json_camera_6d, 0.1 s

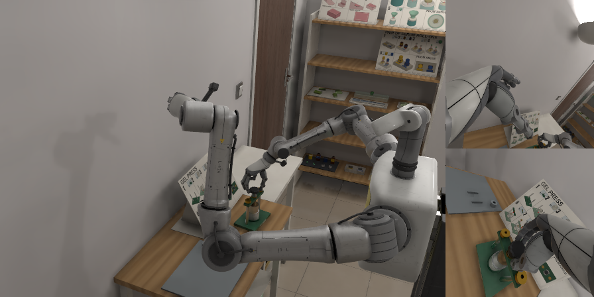R 146 185 2072, -2 90 44, -98 6 -18, 43, tips 14 21 134, 26 80 135, 7 80 135, -11 44 71. L -75 -123 1342, 38 6 92, 85 38 -37, 104, tips 9 10 133, 25 -112 135, 7 -113 135, -11 -113 131. Base. Camera 1252, 3 -90 -44
{"right": {"position": [0.146, 0.185, 2.072], "rotation": [0.190, 0.440, -0.878, -0.981, 0.063, -0.181], "gripper": 0.043, "thumb": [0.014, 0.021, 0.134], "index": [0.026, 0.080, 0.135], "middle": [0.007, 0.080, 0.135], "ring": [-0.011, 0.044, 0.071]}, "left": {"position": [-0.075, -0.123, 1.342], "rotation": [0.373, -0.923, -0.094, 0.848, 0.380, -0.370], "gripper": 0.104, "thumb": [0.009, 0.010, 0.133], "index": [0.025, -0.112, 0.135], "middle": [0.007, -0.113, 0.135], "ring": [-0.011, -0.113, 0.131]}, "base": [0.000, 0.000, 0.000]}

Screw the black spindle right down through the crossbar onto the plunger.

{"right": {"position": [0.146, 0.185, 2.072], "rotation": [-0.001, 0.442, -0.897, -1.000, -0.021, -0.010], "gripper": 0.026, "thumb": [0.015, 0.037, 0.131], "index": [0.025, 0.073, 0.134], "middle": [0.006, 0.073, 0.133], "ring": [-0.011, 0.044, 0.069]}, "left": {"position": [-0.075, -0.123, 1.342], "rotation": [0.372, -0.923, -0.096, 0.848, 0.380, -0.370], "gripper": 0.104, "thumb": [0.009, 0.010, 0.133], "index": [0.025, -0.112, 0.135], "middle": [0.007, -0.113, 0.135], "ring": [-0.011, -0.113, 0.131]}, "base": [0.000, 0.000, 0.000]}
